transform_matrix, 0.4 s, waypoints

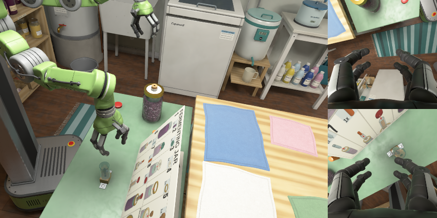R 405 -491 146, 8 -6 -99, -85 -53 -4, 55, tips 18 -36 146, 18 35 146, -18 36 146, -18 -36 146. L 617 9 329, 22 -12 -97, -76 60 -24, 60, tips 18 38 147, 18 -37 146, -18 -37 146, -18 37 146. Base. Camera 384 -1029 802, 25 70 -66, 96 -25 11
right matrix: 0.524 -0.848 0.080 0.405 -0.847 -0.529 -0.061 -0.491 0.094 -0.036 -0.995 0.146; gripper: 0.055; thumb: 0.018 -0.036 0.146; index: 0.018 0.035 0.146; middle: -0.018 0.036 0.146; ring: -0.018 -0.036 0.146
left matrix: -0.612 -0.761 0.218 0.617 -0.790 0.602 -0.117 0.009 -0.042 -0.244 -0.969 0.329; gripper: 0.060; thumb: 0.018 0.038 0.147; index: 0.018 -0.037 0.146; middle: -0.018 -0.037 0.146; ring: -0.018 0.037 0.146
base: 0.000 0.000 0.000

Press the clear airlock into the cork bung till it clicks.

right matrix: 0.639 -0.769 0.007 0.370 -0.769 -0.639 0.002 -0.535 0.003 -0.006 -1.000 0.130; thumb: 0.018 -0.036 0.147; index: 0.018 0.036 0.146
left matrix: -0.612 -0.761 0.217 0.617 -0.790 0.602 -0.117 0.008 -0.042 -0.243 -0.969 0.329; index: 0.018 -0.038 0.146; middle: -0.018 -0.038 0.146; ring: -0.018 0.038 0.146
